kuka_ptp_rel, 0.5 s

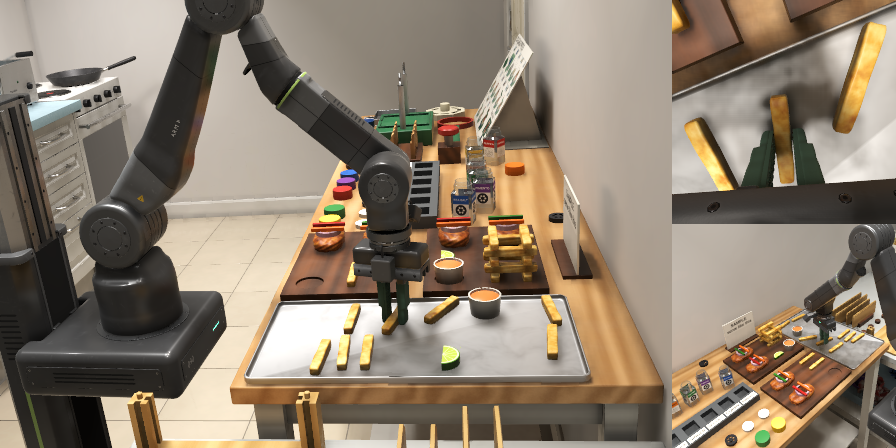R joints -1 40 93 0 47 -75, 530 -55 19, 0 0 -100, 97 -23 0, 16. Torso joints 441. Base. Camera 698 -1141 580, -21 92 -34, 98 19 -9

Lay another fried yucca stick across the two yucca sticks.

PTP_REL {A1 -0.36, A2 -1.96, A3 -0.30, A4 0.01, A5 2.27, A6 0.34}
GRIP(13.4)
